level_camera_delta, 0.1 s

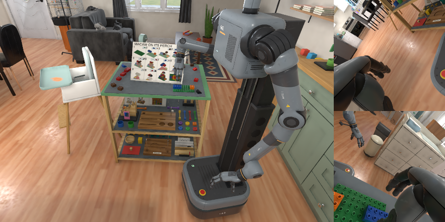R 108 612 1270, -1 100 -1, -23 -1 -97, 60, tips 16 8 124, 27 84 125, 6 85 125, -13 40 66. L 340 984 628, -17 97 -18, 93 9 -36, 96, tips 17 13 122, 29 -106 123, 6 -107 125, -18 -107 121. Base. Camera 1520, 1 59 81, 100 -2 0

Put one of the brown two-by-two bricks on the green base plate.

R448484500501521501499t500500500i500500500m500500500r500500500 L500500500i500500500m500500500
